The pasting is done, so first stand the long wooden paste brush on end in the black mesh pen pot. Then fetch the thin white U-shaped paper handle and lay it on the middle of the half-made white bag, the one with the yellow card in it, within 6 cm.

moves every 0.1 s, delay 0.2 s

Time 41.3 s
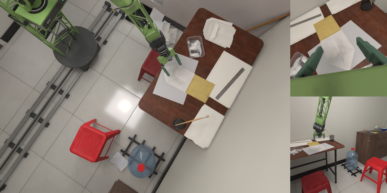C582 R549776334552565444427500432104e452642394

done
